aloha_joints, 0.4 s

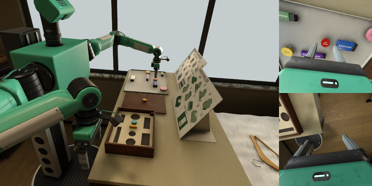R joints 99 83 -82 128 -79 102 -138, 405 -393 1033, 0 0 -100, 9 -100 0, 110. L joints 107 81 -118 88 -87 79 12, 518 621 881, 0 0 -100, 11 -99 0, 53. Torso joints 585. Base. Camera 608 -749 1469, -14 86 -49, 98 19 4
[1.863, 1.410, -2.053, 1.538, -1.516, 1.372, 0.218, 0.49, 1.727, 1.440, -1.433, 2.236, -1.374, 1.780, -2.414, 1.00, 0.585, 0.000, 0.000, 0.000]

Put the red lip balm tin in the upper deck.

[1.861, 1.389, -2.135, 1.522, -1.501, 1.289, 0.215, 0.49, 1.727, 1.440, -1.433, 2.236, -1.374, 1.781, -2.414, 1.00, 0.585, 0.000, 0.000, 0.000]
